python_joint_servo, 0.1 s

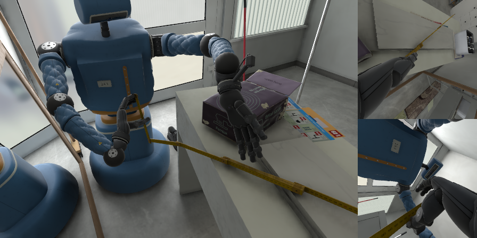R joints 95 -4 -106 39 19 113 21, 506 92 776, -53 85 3, -62 -41 67, 76, tips 15 0 123, 28 93 125, 6 92 125, -17 97 120. L joints 126 34 -99 53 93 -46 138, 908 289 904, 74 -64 -22, -27 -58 77, 27, tips 58 -103 74, 33 -140 100, 6 -152 101, -22 -144 97. Torso joints 86. Camera 1303 61 1264, -80 19 -57, 25 97 -2
right.servo_j([1.663, -0.068, -1.842, 0.682, 0.339, 1.974, 0.358])
right.gripper.move(0.076)
right.move_thumb(0.015, 0.000, 0.123)
right.move_index(0.028, 0.093, 0.125)
right.move_middle(0.006, 0.092, 0.125)
right.move_ring(-0.017, 0.097, 0.120)
left.servo_j([2.191, 0.599, -1.735, 0.931, 1.625, -0.799, 2.409])
left.gripper.move(0.027)
left.move_thumb(0.058, -0.103, 0.074)
left.move_index(0.033, -0.140, 0.100)
left.move_middle(0.006, -0.152, 0.101)
left.move_ring(-0.022, -0.144, 0.097)
torso.move(0.086)

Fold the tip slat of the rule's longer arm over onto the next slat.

right.servo_j([1.632, -0.064, -1.753, 0.671, 0.330, 1.939, 0.490])
right.gripper.move(0.075)
right.move_thumb(0.016, 0.001, 0.124)
right.move_ring(-0.017, 0.094, 0.121)
left.servo_j([2.182, 0.599, -1.737, 0.932, 1.622, -0.790, 2.411])
left.gripper.move(0.026)
left.move_thumb(0.057, -0.103, 0.074)
left.move_index(0.033, -0.140, 0.099)
left.move_middle(0.006, -0.153, 0.101)
torso.move(0.087)
